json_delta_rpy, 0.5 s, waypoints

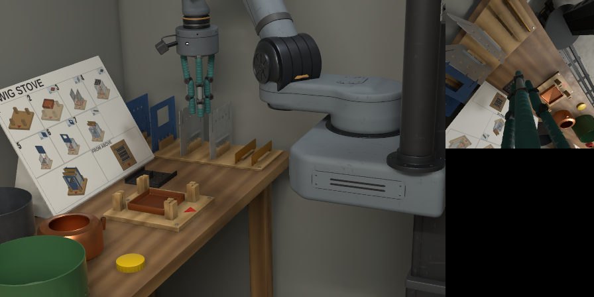R 532 -248 153, 0 1 -100, -100 1 0, 26. Base. Camera -262 1285 638, 41 -85 -32, -91 -42 -3

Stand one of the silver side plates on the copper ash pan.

{"arm": {"position": {"x": 0.1, "y": 1.6, "z": 0.3}, "rotation": {"roll": -0.8, "pitch": -0.5, "yaw": 0.0}}, "base": {"forward": -0.4, "left": -106.1, "turn_left": 0.1}}
